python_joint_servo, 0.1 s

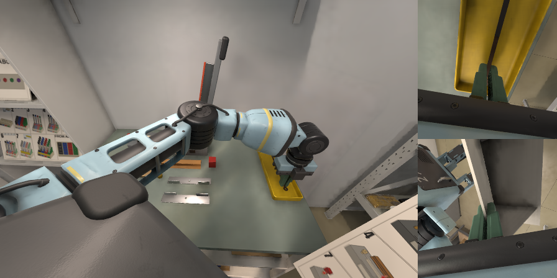R joints 154 65 -111 107 -40 107 -8, 353 -311 281, -41 28 -87, 72 -49 -50, 3. L joints 114 5 -100 63 94 -80 -88, 580 9 34, 0 -2 -100, 56 -83 1, 5. Torso joints 426. Base. Head 37 39. Camera 172 51 486, 62 46 -63, 60 -80 0
right.servo_j([2.688, 1.140, -1.930, 1.866, -0.701, 1.863, -0.143])
right.gripper.move(0.003)
left.servo_j([1.987, 0.092, -1.746, 1.104, 1.645, -1.394, -1.541])
left.gripper.move(0.005)
torso.move(0.426)
base.move(0.000, 0.000, 0.000)
head.move(0.641, 0.681)

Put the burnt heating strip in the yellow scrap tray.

right.servo_j([2.687, 1.139, -1.930, 1.862, -0.696, 1.865, -0.143])
right.gripper.move(0.000)
left.servo_j([1.962, 0.087, -1.751, 1.092, 1.629, -1.377, -1.543])
left.gripper.move(0.000)
head.move(0.640, 0.680)
